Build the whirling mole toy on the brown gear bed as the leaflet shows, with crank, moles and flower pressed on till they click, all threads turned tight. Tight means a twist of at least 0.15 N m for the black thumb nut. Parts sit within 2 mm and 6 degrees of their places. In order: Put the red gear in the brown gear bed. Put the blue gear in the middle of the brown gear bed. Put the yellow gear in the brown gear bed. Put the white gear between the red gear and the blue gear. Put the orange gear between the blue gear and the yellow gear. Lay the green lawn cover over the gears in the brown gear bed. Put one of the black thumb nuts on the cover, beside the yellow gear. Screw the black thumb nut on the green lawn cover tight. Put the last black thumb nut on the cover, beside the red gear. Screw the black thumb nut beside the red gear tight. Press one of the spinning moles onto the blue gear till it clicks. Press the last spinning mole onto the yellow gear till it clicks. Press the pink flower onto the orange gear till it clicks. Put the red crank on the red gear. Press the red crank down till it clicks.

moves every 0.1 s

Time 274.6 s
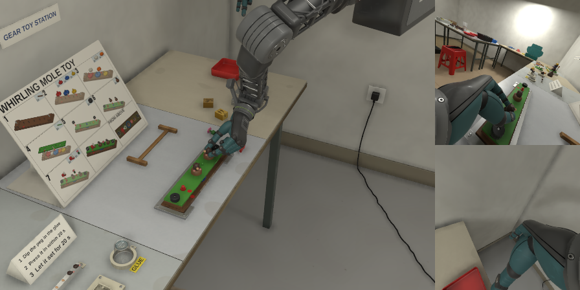C537 R524667683480595475486522596072t515488623i516605624m506544575r490540566e618610714 L498705515423556471467503594005t517466624i516438625m506455563r490457555e528611501

L502508501t499489497
L502509502
L502510502t496489496
L503512502t497489496
L503513502e496504505
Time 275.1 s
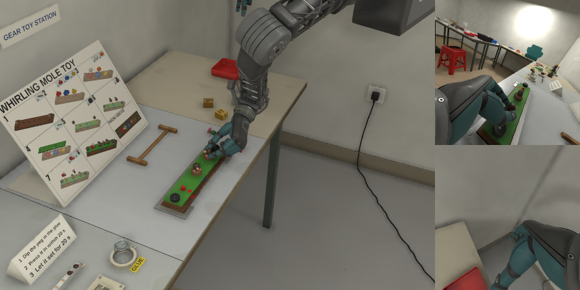C537 R524667683480595475486523596072t515488623i516605624m506544575r490540566e618610714 L498706515422555470467503594005t521466624i517438625m506455563r490457555e527613502

L503514503
L503516504
L502501501501500499500
L501500502
hold
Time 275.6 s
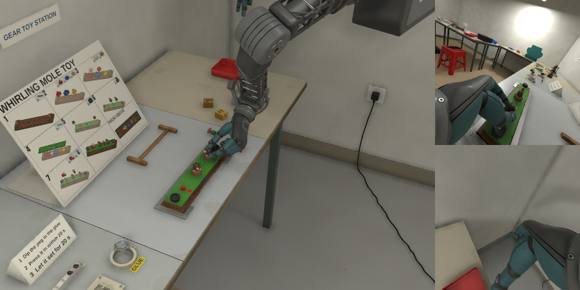C537 R524667683480595475486523596072t515488623i516605624m506544575r490540566e618610714 L498706515422555470466504594005t519467624i517438625m506455563r490457555e527613502

hold
L501503501501501499500
hold
L500503501502501498500t499493498i500507498
L499500501t500499500i500501500
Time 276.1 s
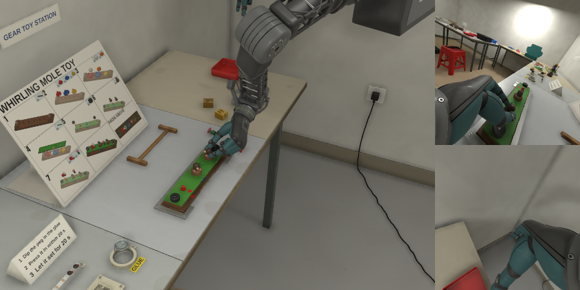C537 R524667683480595475486522596072t515488623i516605624m506544575r490540566e618610714 L498706515423557471467503594005t519467624i516438625m506455563r490457555e527612502

L499498501501500499500t500502500i500498500
Lt500504500i500496500
L500496501t500504500i500496500
L500488500
L500482500500499500500t499503500m500501503r500501503
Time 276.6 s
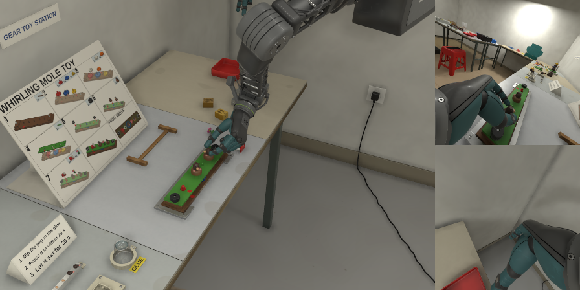C537 R524667683480595475486522596072t515488623i516605624m506544575r490540566e618610714 L498702515423557471467503594012t518471624i516433626m506455563r490457555e528610501

L499481502500495500500t498502500i499499500m500500506r500502506
L499484506501491499500i499501500m500500506r500503507
L498487511501487499500t498501500i499501500m500500506r500502506
L498491513501484498500m500501505r500501505
L498494515501482498500t499500500r500500503
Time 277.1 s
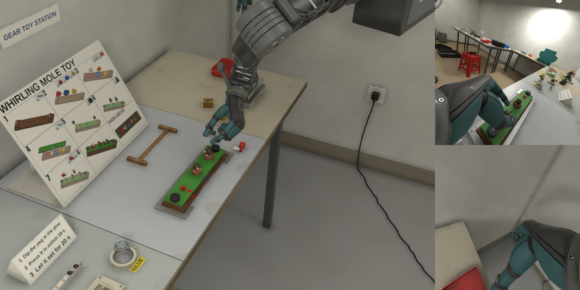C537 R524667683480595475486522596072t515488623i516605624m506544575r490540566e618610714 L498695519432559457448502585013t516473624i515433626m506457572r490460565e527608501

L498495515502481498500t499500500m500500502
L498497515502481498500m500500502
L498498515501481498500
L497499515501481499500
L497500515502481499500e490506515
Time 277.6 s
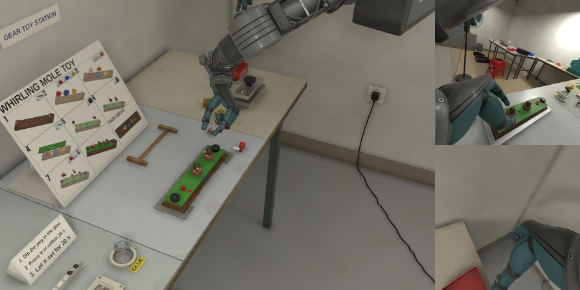C537 R524667683480595475486522596072t515488623i516605624m506544575r490540566e618610714 L498694527452562438422502562013t515473624i515433626m507457574r490460565e523613507

L497500514502481499500e489503516
L497499514502481499500e490502515
L498500514502481499500e492503513
L498500514502481499500
L498500514502481499500
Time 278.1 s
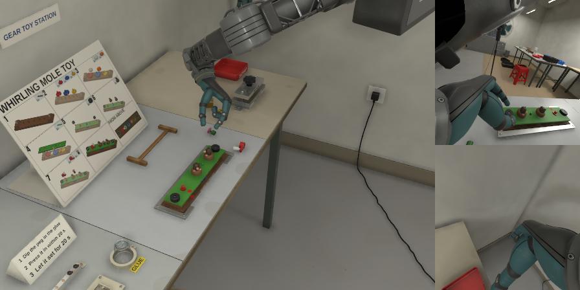C537 R524667683480595475486522596072t515488623i516605624m506544575r490540566e618610714 L498694534477565428405501531013t515473624i515433626m507457574r490460566e518615515

L497500514503481499500
L497500514503481500500
L497500513502481500500
L498500513502481500500
L498500513502481500500
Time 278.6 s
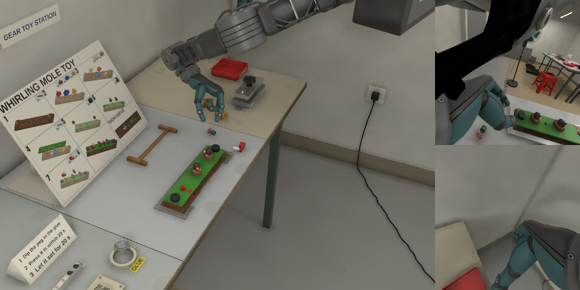C537 R524667683480595475486522596072t515488623i516605624m506544575r490540566e618610714 L497694541503568427400501497013t515473624i515433626m507457574r490460566e516617519

L498499513503481500500
L497500513503481501500
L497501512502481501500
L498502512502481500500
L498503512502481501500
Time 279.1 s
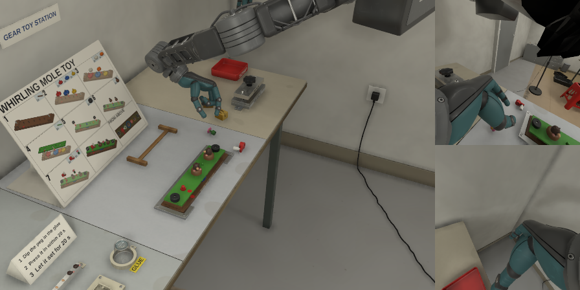C537 R524667683480595475486522596072t515488623i516605624m506544575r490540566e618610714 L497694548527571435407501462013t515473624i515433626m507457574r490460566e515619521

L498504511502481501500
L498506510502481501500
L498507509502481501500
L499510507502481502500
L499513505502481502500
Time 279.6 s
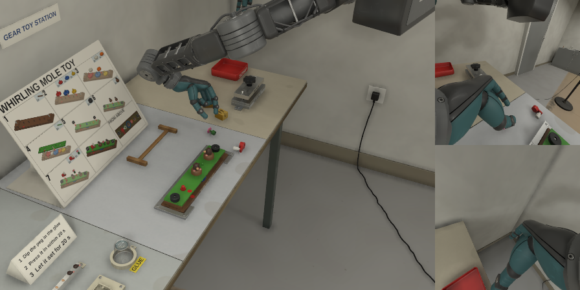C537 R524667683480595475486522596072t515488623i516605624m506544575r490540566e618610714 L497699554545574450426500433013t515473624i515433626m507457574r490460566e516620521

L499516502502482501500
L499518500501485501500
L499518499501491501500
L500514500
hold
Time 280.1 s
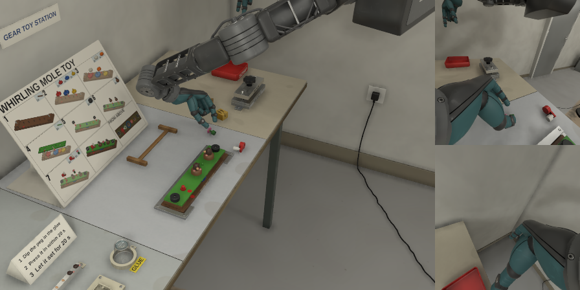C537 R524667683480595475486522596072t515488623i516605624m506544575r490540566e618610714 L497707554552576460439500421013t515473624i515433626m507457574r490460566e517623520

L500502500500500500500
hold
hold
L500504501
L500508501
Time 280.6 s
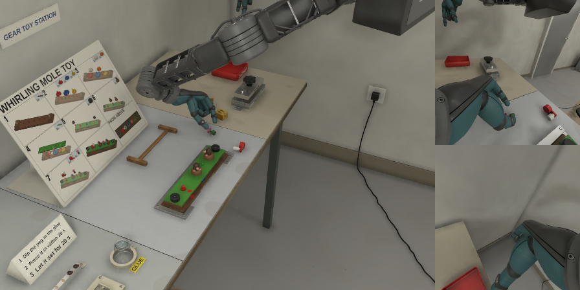C537 R524667683480595475486522596072t515488623i516605624m506544575r490540566e618610714 L497708554552576460439500421013t515473624i515433626m507457574r490460566e517623521

L500512500
L500514500500499500500
L500513500
L500509500
L500505500
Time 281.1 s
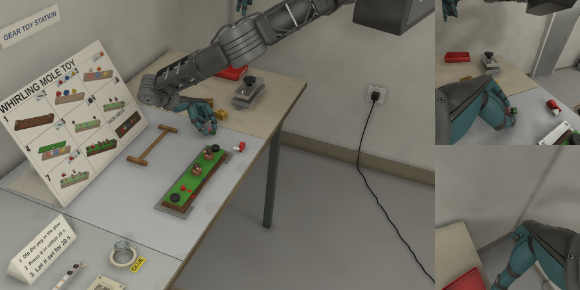C537 R524667683480595475486522596072t515488623i516605624m506544575r490540566e618610714 L497714554552576461440500420013t515473624i515433626m507457574r490460566e517627524

hold
hold
Lt499496500i500506500
hold
Lt499496500i500506500
Lt500496500i501506500
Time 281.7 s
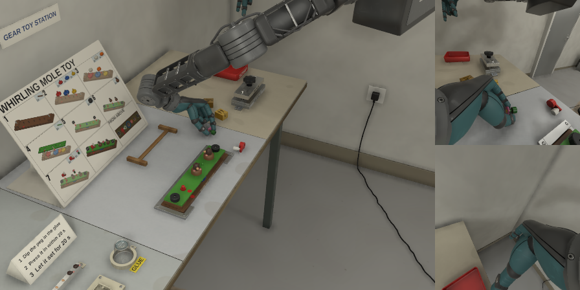C537 R524667683480595475486522596072t515488623i516605624m506544575r490540566e618610714 L497714554552576461440500420007t515470624i515439626m507457574r490460566e517627524

Lt500496500i501506500
Lt500495500
Lt500496499i501506498
Lt500494498i501508497m500500497r500499498
Lt500496498i501505498r500500497
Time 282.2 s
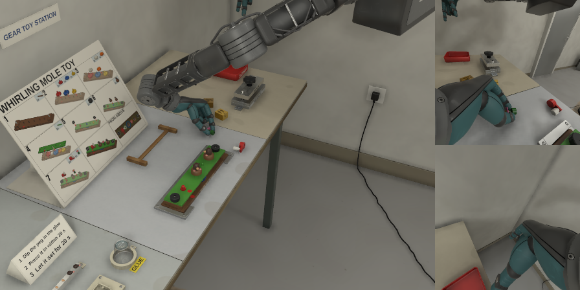C537 R524667683480595475486522596072t515488623i516605624m506544575r490540566e618610714 L497714554552576461440500420002t516467625i516444625m507457574r490460565e517627524

Lt500494499m500500497r500500497
Lm500500497r500500497
Lr500499498
hold
hold
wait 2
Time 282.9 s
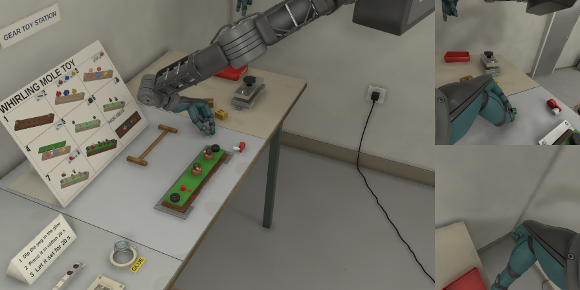C537 R524667683480595475486522596072t515488623i516605624m506544575r490540566e618610714 L497714554552576461440500420001t516467625i517444625m507457569r490459561e517627524

L500500500e504506498
Le506509497
Le506509497
L500496499
L500489497
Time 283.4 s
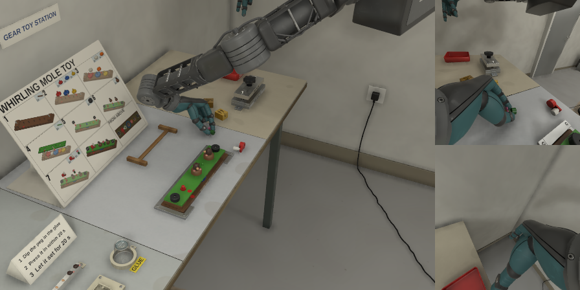C537 R524667683480595475486522596072t515488623i516605624m506544575r490540566e618610714 L497713554552576461440500420001t515466625i517444625m507457569r490459561e519630523

L499480495500497504500
L499475493499493508500
L500475492498491512500
L501478493499489514500
L501481492499488514500
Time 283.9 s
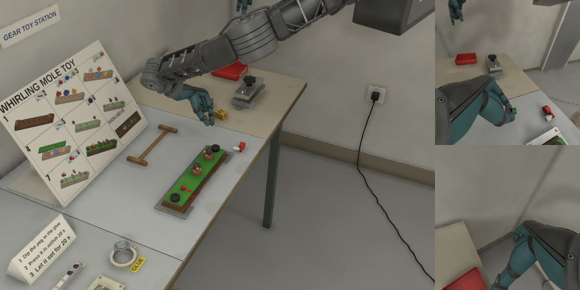C537 R524667683480595475486523596072t515488623i516605624m506544575r490540566e618610714 L496702551544583465451489414001t515466625i517444625m507457569r490459561e523615508

L501484490499488514500
L500486489499489515500
L501488488499488514500
L501490486499488514500
L500492484498488514500
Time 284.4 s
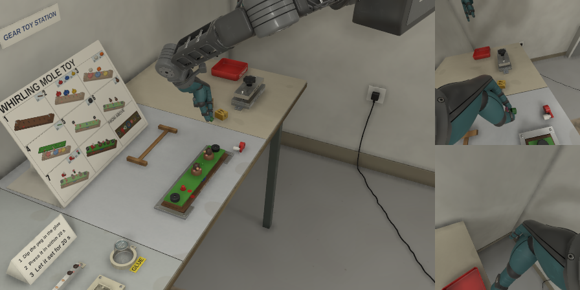C537 R524667683480595475486523596072t515488623i516605624m506544575r490540566e618610714 L496696545527592470475477406001t515466625i517444625m507457569r490459561e531594497

L499494484498489515500
L500497484499489515500e516464494
L500498483499489515500
L500499483499488514500
L499500483499488514500
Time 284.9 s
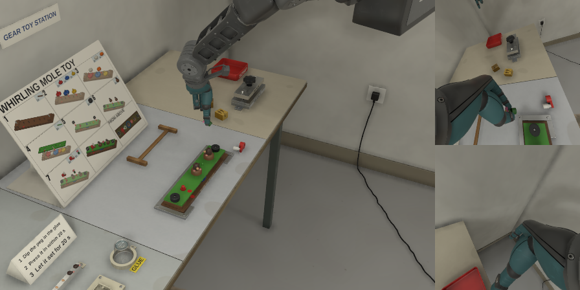C537 R524667683480595475486523596072t515488623i516605624m506544575r490540566e618610714 L495694537508595471502471404001t515466625i517444625m507457569r490459561e539576493

L500501483498489515500
L500500483498489515500
L500500483499488515500
L500501483499488515500
L500501483498488515500
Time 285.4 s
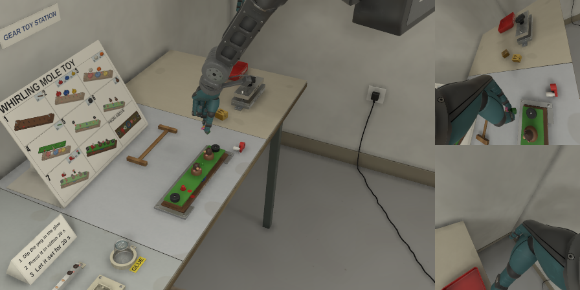C537 R524667683480595475486523596072t515488623i516605624m506544575r490540566e618610714 L494694527488594468530472409001t515466625i517444625m507457569r490459561e543564496

L500501485499489515500
L499501485499489515500e479486527
L499501484499488515500
L499501483498488515500
L499503483498488515500
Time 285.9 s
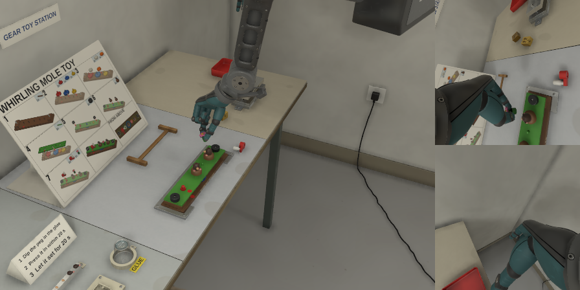C537 R524667683480595475486522596072t515488623i516605624m506544575r490540566e618609714 L493694519471587461554482418001t515466625i517444625m507457569r490459561e534559507

L500504483498488515500
L499506484498489514500
L499508485498490513500
L500511489498492511500
L500514493499494508500
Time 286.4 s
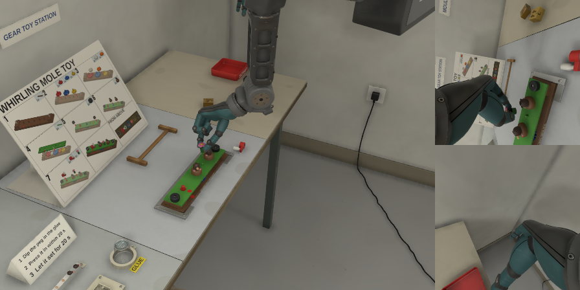C537 R524667683480595475486522596072t515488623i516605624m506544575r490540566e618610714 L492697510459577452572495430001t515466625i517444625m507457569r490459561e532569503

L500515497499496506500
L500515499499497503500
L500511500
hold
hold
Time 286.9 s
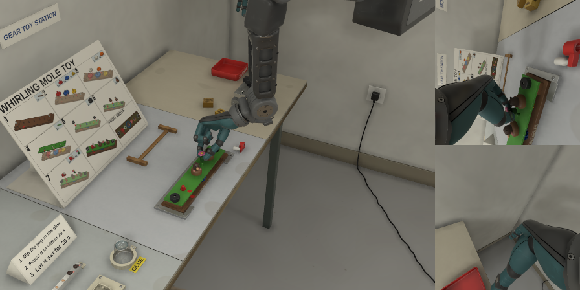C537 R524667683480595475486522596072t515488623i516605624m506544575r490540566e618610714 L492703509457574449575498434001t515466625i517444625m507457569r490459561e531577500

hold
L500500499501500501500
L501500498501500502500
L501500497501500502500
L501500496501501502500
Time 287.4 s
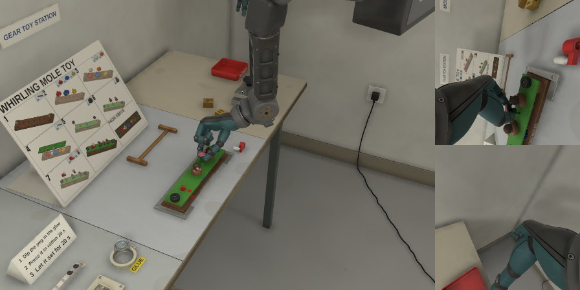C537 R524667683480595475486522596072t515488623i516605624m506544575r490540566e618610714 L493703509455574450575500433001t515466625i517444625m507457569r490459561e531578500

L501500496501501503500
L501500497501500503500
L501501498
L500503499
L500505499
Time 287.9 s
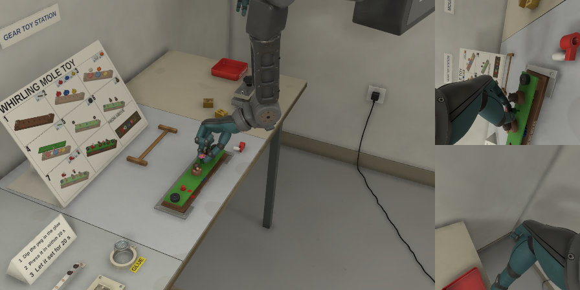C537 R524667683480595475486522596072t515488623i516605624m506544575r490540566e618610714 L493704507453573451574503433001t515466625i517444625m507457569r490459561e531579499

L500506500
L500505500
L500505500
hold
L500502500
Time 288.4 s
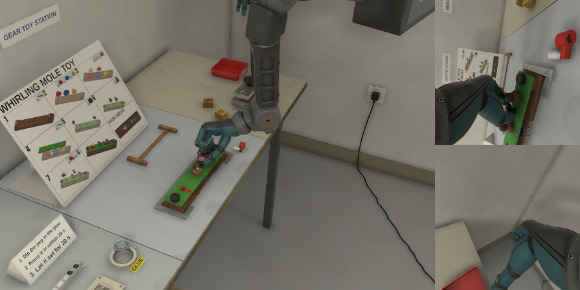C537 R524667683480595475486522596072t515488623i516605624m506544575r490540566e618609714 L493706507453573451574503433001t515466625i517444625m507457569r490459561e530582499

Lt502495498i500505499m500500499
hold
Lt503493498i501506498m500499498r500500499
L500502500t503487496i502513496
L501504500t504478492i504521491r500499498
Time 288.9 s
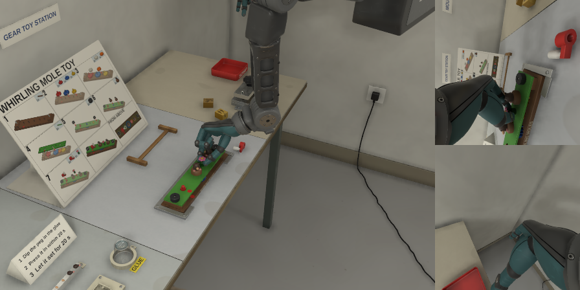C537 R524667683480595475486522596072t515488623i516605624m506544575r490540566e618610714 L493706507452573451574504433001t516466624i516445626m507456567r490459560e530582499

L502506501t504472488i505526487m500500498r500499498
L502508501t504474489i505524488m500500497r500499498
L503510501t504480492i504518492r500499498
L504512501t501487496i502513495m500500499r500500499
L504513501t501492498i501508497m500500501r500501501
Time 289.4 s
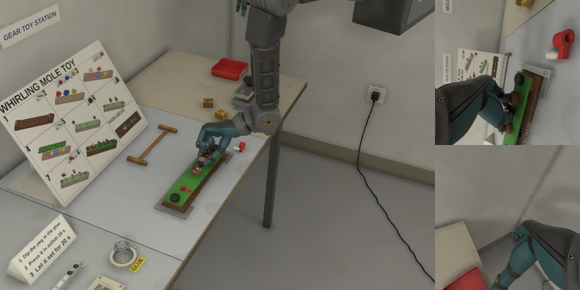C537 R524667683480595475486523596072t515488623i516605624m506544575r490540566e618609714 L493707508452573451574504433001t512466623i516445625m507456565r490457557e530584498

L504514501t503493499i502507498m500501503r500501503
L504515501t505492498i502509497m500501503r500501503
L502501501500500500500t505488497i502510497
L503501500500500499500t505486496i502510496
L502502500500501499500t504486496i502512495
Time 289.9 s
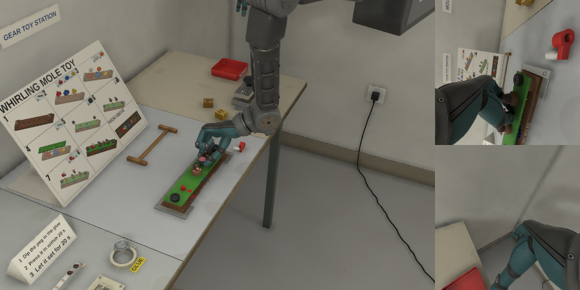C537 R524667683480595475486522596072t515488623i516605624m506544575r490540566e618610714 L493707508452573451575505434002t512468624i517445625m507457568r490459560e530584498

R500500500 Lt503485496i502514495
Lt503484496i502514495
Lt504483495i503515494m500500499r500500499
Lt504482494i503517493
Lt503486496i502513495
L502501500t501495499i500504499
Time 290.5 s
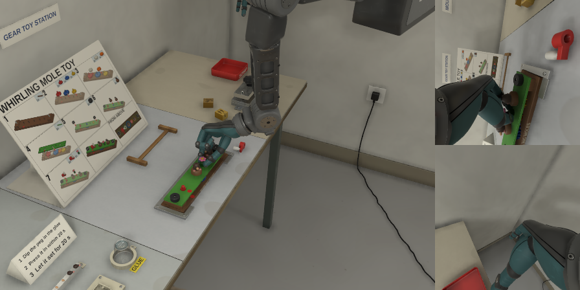C537 R524667683480595475486522596072t515488623i516605624m506544575r490540566e618610714 L493707508452573451574504433002t512468624i516445625m507456567r490459560e530584498

L501500499t500502500i500498500m500500501r500500501
L501500499t500504500i499497500
Lt500506500i499494500
Lt502509500i499487500m500500502r500501503
Lt502504500i499486499m500501503r500501504
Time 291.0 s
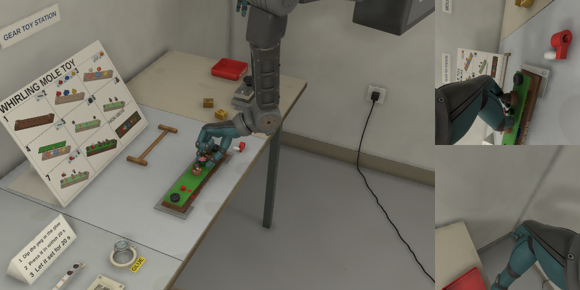C537 R524667683480595475486522596072t515488623i516605624m506544575r490540566e618610714 L493707507452573451574504433015t513476624i515435626m507457569r490459562e530583498

Lt503501500i500492500m500501504r500501504
Li500499500r500500503
Lm499500502
L500500500500500499500m499499502
L500498499
L500497497
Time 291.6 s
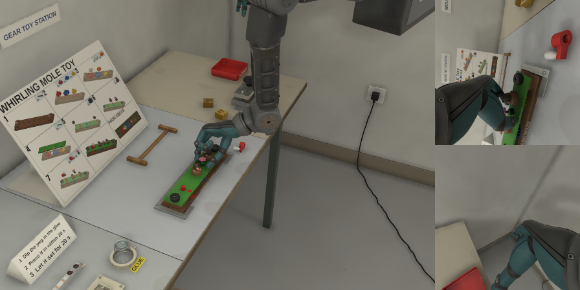C537 R524667683480595475486522596072t515488623i516605624m506544575r490540566e618610714 L493707507453573451574503433016t515475624i515431625m506457573r490460566e530583499

L500495497
L501493499
L500491500
L500489501
L501485502498500500500
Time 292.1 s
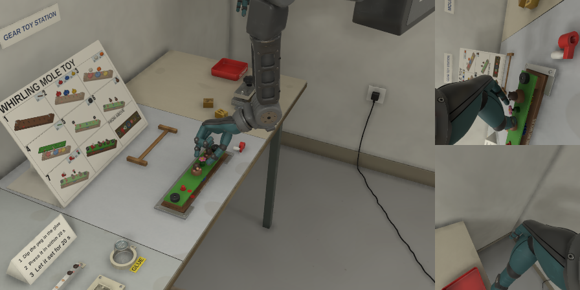C537 R524667683480595475486522596072t515488623i516605624m506544575r490540566e618610714 L493703507453573451574503433017t515475624i515431625m506457574r490460566e531578500

L502481503495499500500t500506500i500494500
L502481504490497499500t500507500
L503484505485495498500
L504489507483494497500
L504492507482494497500
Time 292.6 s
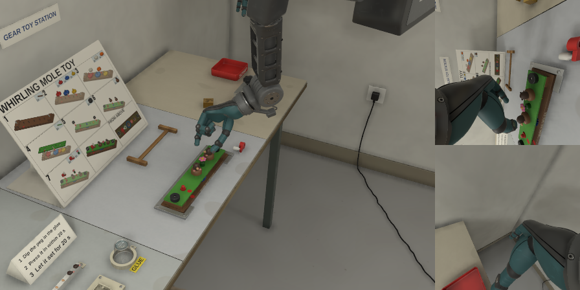C537 R524667683480595475486522596072t515488623i516605624m506544575r490540566e618610714 L495694508458563435578489439026t515482624i515425625m506457574r490460566e531572502

L504495507482495497500
L505496507482495496500
L505497507483494494500
L505497507485494491500
L504497507486494489500
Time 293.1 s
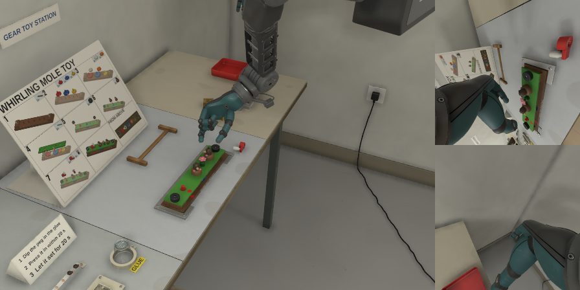C537 R524667683480595475486522596072t515488623i516605624m506544575r490540566e618610714 L498691511471543415581464454026t515482624i515425625m506457574r490460566e529579501

L504498507487494488500
L505499507487494488500
L505500508487494488500
L505500507488494487500
L505500507489494486500
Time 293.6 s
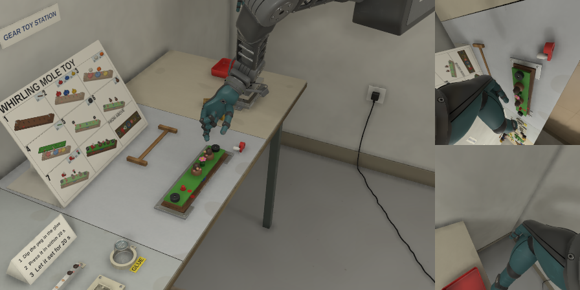C537 R524667683480595475486522596072t515488623i516605624m506544575r490540566e618610714 L501690515489526404574438474026t515482624i515425625m506457574r490460566e528590499

L505500507492494485500
L506500507495494483500
L505500507496495482500
L505501507497495482500
L505501507497495483500
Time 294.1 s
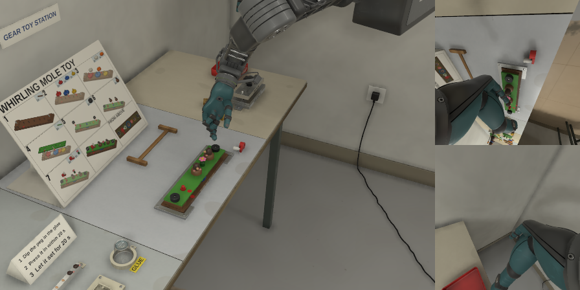C537 R524667683480595475486522596072t515488623i516605624m506544575r490540566e618610714 L505690519506517402553416489026t515482624i515425625m506457574r490460566e528599499

L505500506497495483500
L505500507499495482500
L506500506501495482500
L506500506504496483500
L506500506506497483500
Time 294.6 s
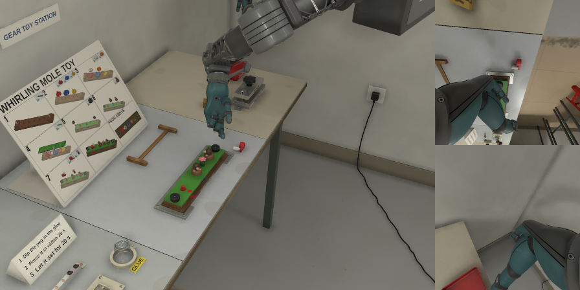C537 R524667683480595475486522596072t515488623i516605624m506544575r490540566e618610714 L508690522519513403525403492026t515482624i515425625m506457574r490460566e528606500

L505500506507497483500
L505499507507497483500
L505499507507497483500
L506500506507497483500
L506500506509497484500
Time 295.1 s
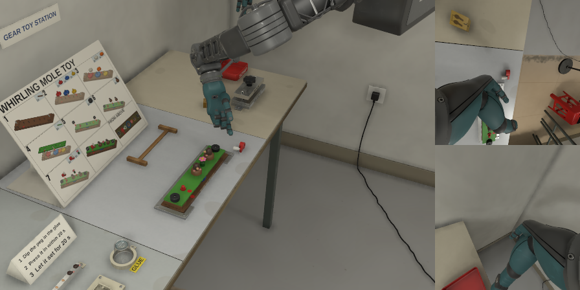C537 R524667683480595475486522596072t515488623i516605624m506544575r490540566e618610714 L512690526529518406495402480026t515482624i515425625m506457574r490460566e528608500

L506500506510497486500
L506499506512498487500
L506500506514498488500
L506500505515498489500
L506501505515498489500
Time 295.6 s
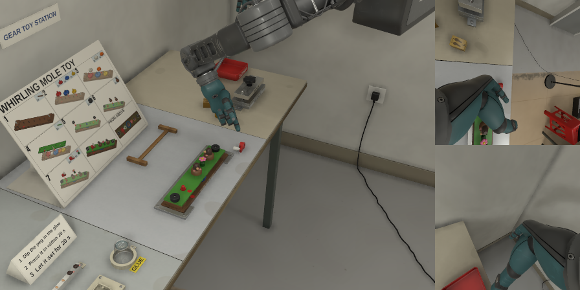C537 R524667683480595475486522596072t515488623i516605624m506544575r490540566e618610714 L515690529538531413474413458026t515482624i515425625m506457574r490460566e528604500

L505502505515498489500
L505503505515498489500
L505504504515499489500
L504505504516499489500
L504506504517498492500
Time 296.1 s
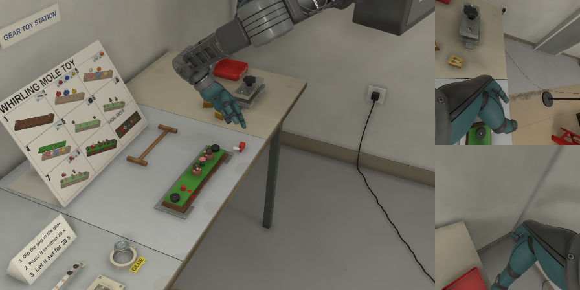C537 R524667683480595475486522596072t515488623i516605624m506544575r490540566e618610714 L518692532548545425459435435026t515482624i515425625m506457574r490460566e528602500

L504506503518498495500
L504506501518499496500
L503507500518499497500
L502508500518498497500
L501508500519498497500
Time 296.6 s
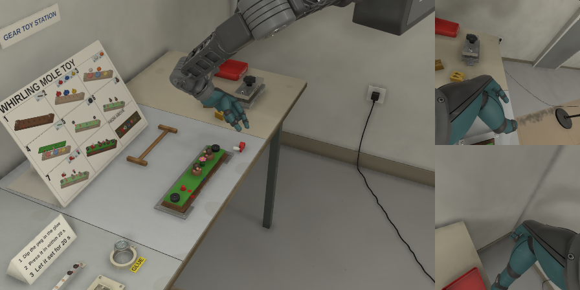C537 R524667683480595475486522596072t515488623i516605624m506544575r490540566e618610714 L520697534554563444458463417026t515482624i515425625m506457574r490460566e528597499

L501508499519498498500
L500510498519498498500
L499514498518498498500
L500517498517499498500
L500516499512499498500
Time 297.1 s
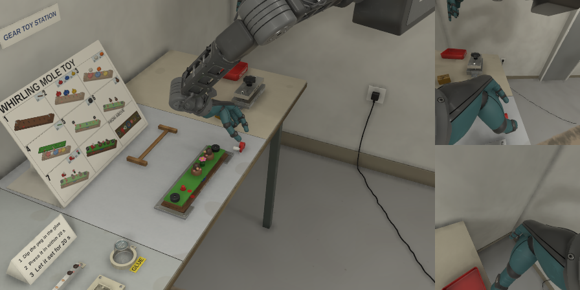C537 R524667683480595475486523596072t515488623i516605624m506544575r490540566e618610714 L520703534558575470460494409026t515482624i515425625m506457574r490460566e528601499

L500514499506500499500
L500508500
L500503500
hold
L500500500
hold
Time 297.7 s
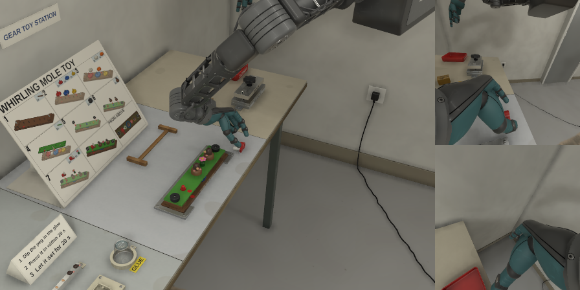C537 R524667683480595475486522596072t515488623i516605624m506544575r490540566e618610714 L520707534559576474459500409026t515482624i515425625m506457574r490460566e529605499

L500504500
L500508500
L500512500
L500514499
L499512499
